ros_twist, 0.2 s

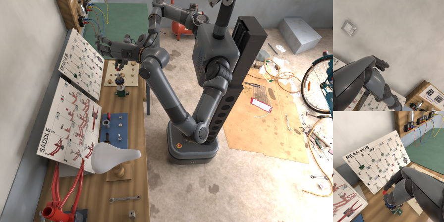R 581 -15 1019, 45 56 -69, 58 -78 -25, 0, tips 15 34 124, 24 57 125, 6 44 68, -13 41 61. L 548 170 1320, 39 -91 -16, -92 -38 -8, 96, tips 17 13 122, 29 -106 123, 6 -107 125, -18 -107 121. Base. Camera 417 870 1754, -10 -60 -79, -99 7 7

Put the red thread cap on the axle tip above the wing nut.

right_twist: {linear: {x: 0.001, y: 0.000, z: -0.029}, angular: {x: -0.01, y: 0.02, z: -0.03}}
right_gripper: {position: 0.000}
right_thumb: {thumb_x: 0.000, thumb_y: 0.000, thumb_z: 0.000}
right_index: {index_x: 0.000, index_y: 0.000, index_z: 0.000}
right_middle: {middle_x: 0.000, middle_y: 0.000, middle_z: 0.000}
right_ring: {ring_x: 0.000, ring_y: 0.000, ring_z: 0.000}
left_twist: {linear: {x: 0.000, y: 0.000, z: 0.000}, angular: {x: 0.00, y: 0.00, z: 0.00}}
left_gripper: {position: 0.096}
left_thumb: {thumb_x: 0.000, thumb_y: 0.000, thumb_z: 0.000}
left_index: {index_x: 0.000, index_y: 0.000, index_z: 0.000}
left_middle: {middle_x: 0.000, middle_y: 0.000, middle_z: 0.000}
left_ring: {ring_x: 0.000, ring_y: 0.000, ring_z: 0.000}
cmd_vel: {linear: {x: 0.000, y: 0.000}, angular: {z: 0.00}}
